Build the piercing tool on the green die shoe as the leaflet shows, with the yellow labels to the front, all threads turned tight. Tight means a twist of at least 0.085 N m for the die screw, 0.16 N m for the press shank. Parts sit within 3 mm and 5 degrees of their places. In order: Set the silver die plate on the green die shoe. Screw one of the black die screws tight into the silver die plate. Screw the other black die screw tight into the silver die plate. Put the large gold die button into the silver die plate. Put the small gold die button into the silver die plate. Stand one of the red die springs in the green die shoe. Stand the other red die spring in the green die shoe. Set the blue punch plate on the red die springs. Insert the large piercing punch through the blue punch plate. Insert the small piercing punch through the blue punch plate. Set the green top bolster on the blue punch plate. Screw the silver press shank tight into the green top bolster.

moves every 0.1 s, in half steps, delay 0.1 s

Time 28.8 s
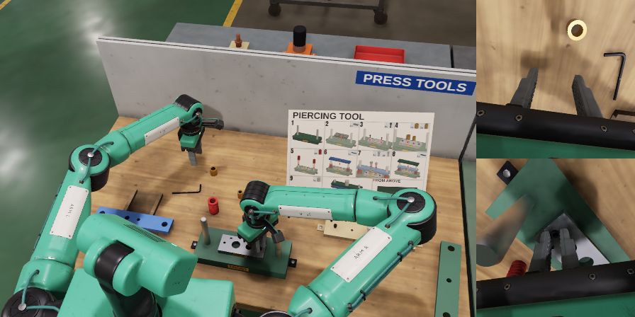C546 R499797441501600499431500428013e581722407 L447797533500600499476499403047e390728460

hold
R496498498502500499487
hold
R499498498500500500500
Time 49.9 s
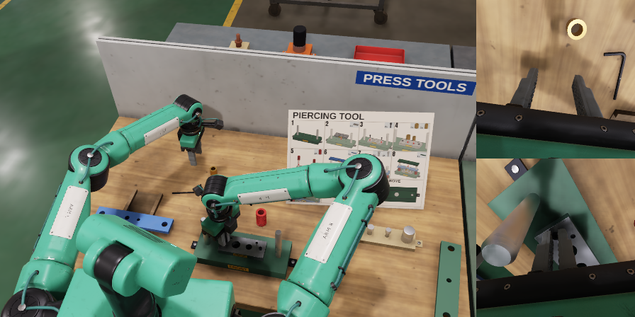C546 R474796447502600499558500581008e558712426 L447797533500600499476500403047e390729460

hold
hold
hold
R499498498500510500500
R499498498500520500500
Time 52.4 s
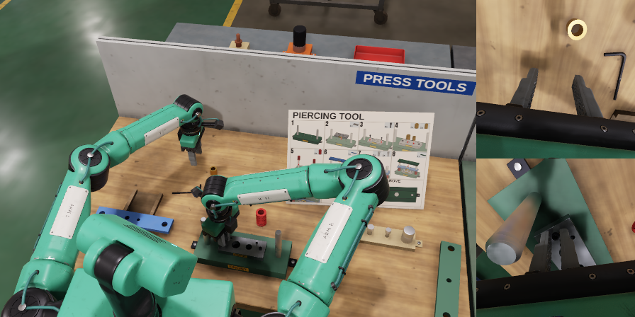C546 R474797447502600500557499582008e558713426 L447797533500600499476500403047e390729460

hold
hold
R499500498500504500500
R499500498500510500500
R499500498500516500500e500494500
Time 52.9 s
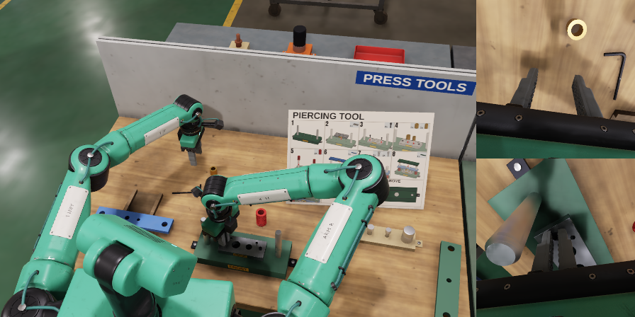C546 R474797447502600499560499580008e558713426 L447797533500600499476500403047e390729460

R499500498500518500500
R499500498502514499500
hold
hold
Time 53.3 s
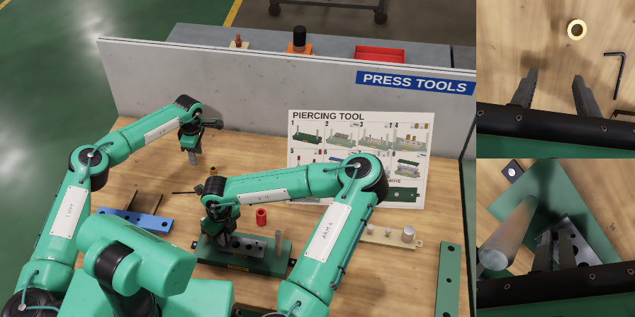C546 R474797447502600500567499574008e557712426 L447797533500600499476500403047e390729460

R500498497500502500510
hold
hold
hold
L501496494
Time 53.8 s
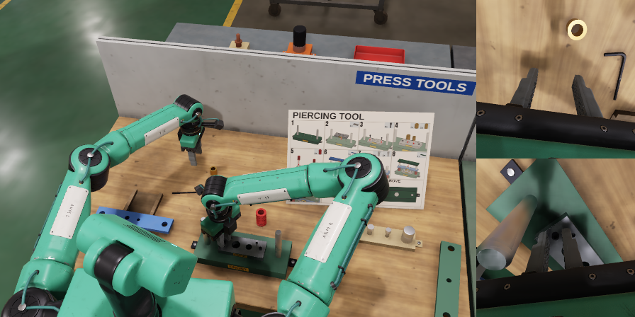C546 R474797447502600500567499574018e557712426 L447797533500600499476500403047e390729460

L516486488
L535474477
L557470466
L566478461503498500500
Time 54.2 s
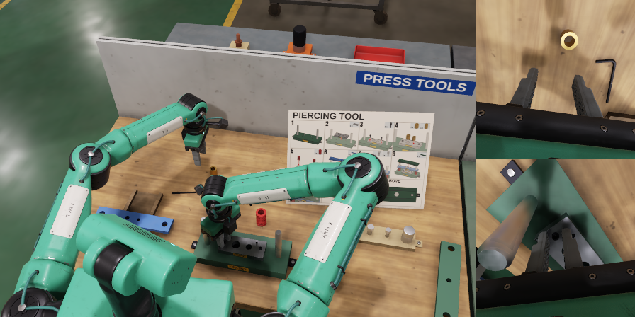C546 R474797447502600500567499574018e557712426 L454793529500600500477500403047e392726460

R499500498 L548502470
L519524485
L502522496
hold
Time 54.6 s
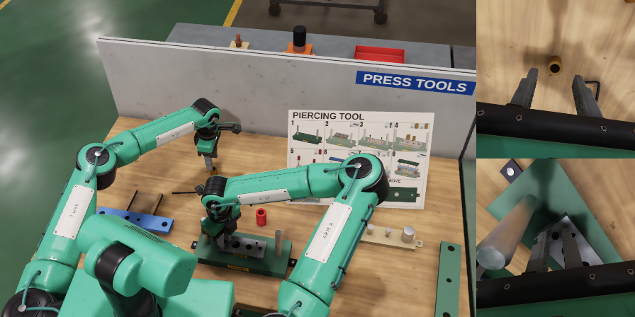C546 R474797447502600500567499574018e557712426 L461796525500600500477500403047e396727459

hold
hold
L498498497
R499494498 L496500498
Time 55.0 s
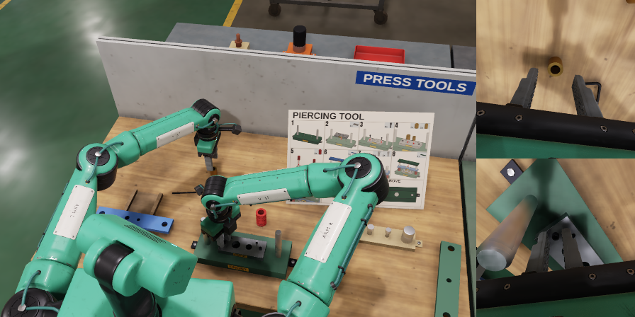C546 R474797447502600500567499574018e557712426 L461796525500600501477501403047e395727459

R504478502 L497512500
R515460509 L499522498
R541454526 L499528496499500498500
R567458544500500500505 L499526496
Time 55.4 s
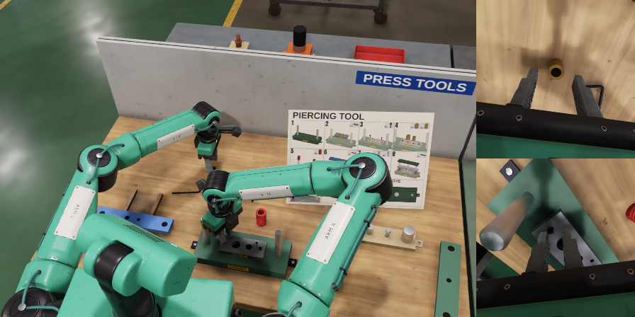C546 R480789451502600500567499574018e561709422 L461801525501600500477500403047e396729460

R583460554 L499522498
R586460554500500500510 L499516498500500500460
R583460554e542498462 L498508497500500500460
R583458554500500500506e534494466 L498502497500500500463
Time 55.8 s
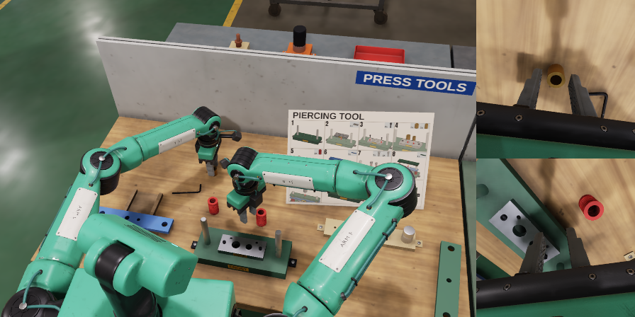C546 R499781463501600499567500574035e572709413 L461804525500600500477500403023e396732460

R582456555
R583460554502500499505
R584466556
R584472556500500500500
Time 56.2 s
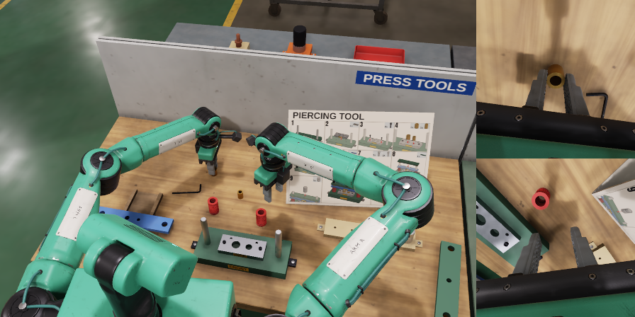C546 R515773473500600499567500574040e578709407 L461804525500600500477500403023e396732460

R584480556
R579492552
R562500540e498506504
R541502526
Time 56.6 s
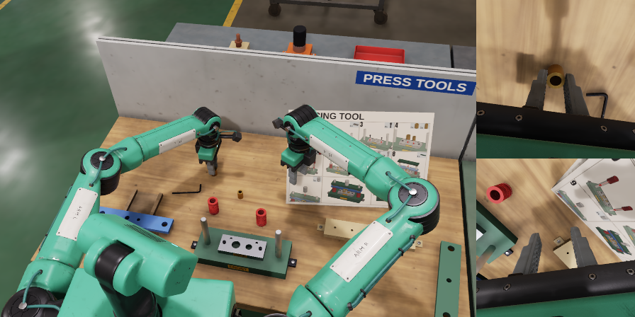C546 R532772484500600499567501574040e580711405 L461804525500600500477500403023e396732460

R518500514
R504500502502500499500
hold
hold
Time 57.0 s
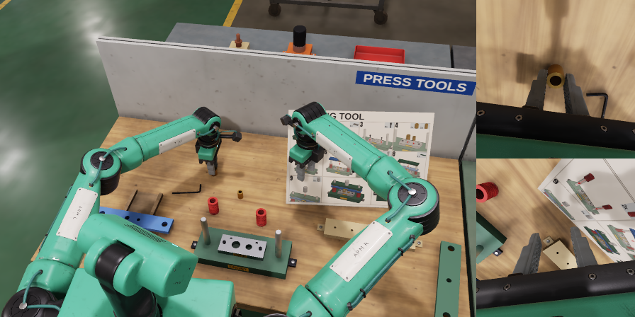C546 R535772486500600499567501574040e580711405 L461804525500600500477500403023e396732460

L500480487
L503460475
L511450446
L519452417
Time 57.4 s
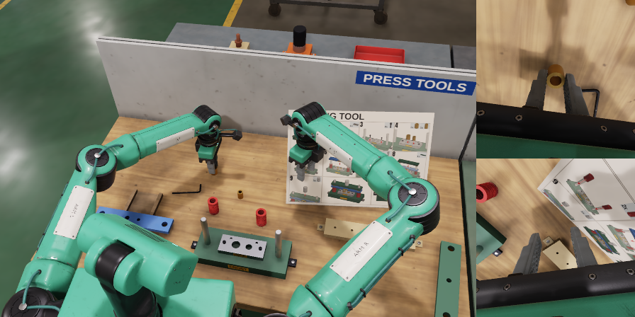C546 R535772486500600499567500574040e580711405 L462798519500600500477500403023e392726460

L521456404e471450495
L522456401
L522458399
L521462400
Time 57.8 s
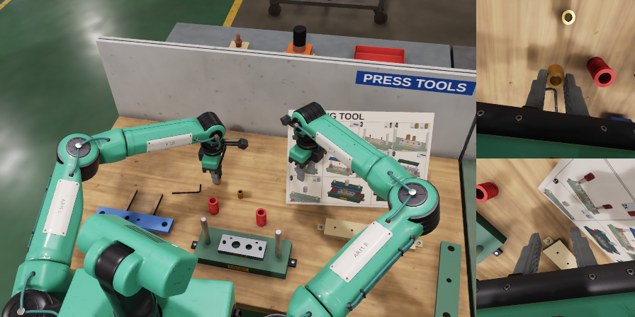C546 R535772486500600499567500574040e580711405 L468788496501600500477500403023e385715458

L522470399
L524476397
L525482396
L526488393e517474492
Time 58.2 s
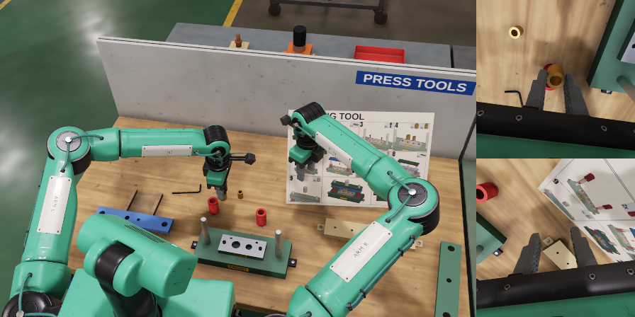C546 R535772486500600499567500574040e580711405 L474784474501600500477500403023e384708457

L526496393e524476491
L524506395e526486495
L522516399e530496497
L520524408e533500497
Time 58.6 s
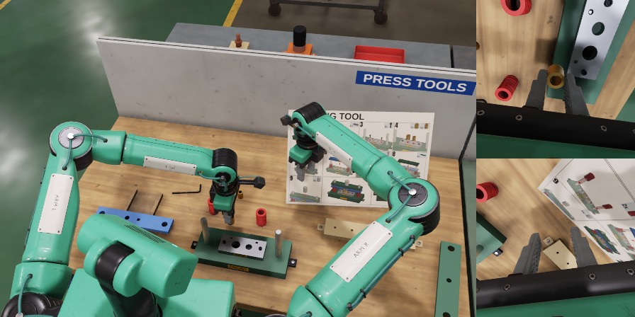C546 R535772486500600499567500574040e580711405 L479787452501600500477500403023e389703455

L513528436
L507528467
L500518487
hold
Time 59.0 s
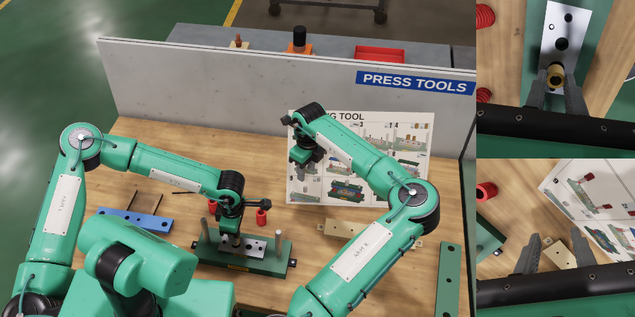C546 R535772486500600499567500574040e580711405 L481792445501600499477500403023e394704455

hold
hold
L499498498
L499502498
L498506497501500502500
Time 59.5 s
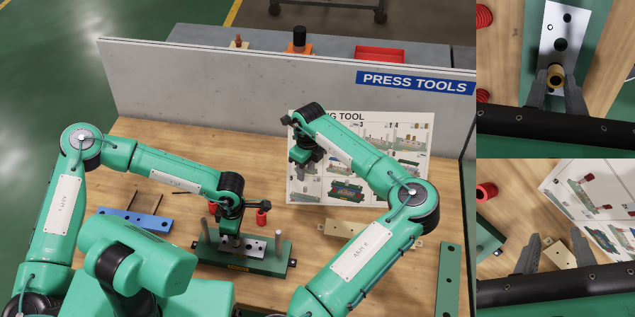C546 R535772486500600499567500574040e580711405 L481792445501600499477500403023e394705455

L496508498
L497508500
L499510498
L498510497
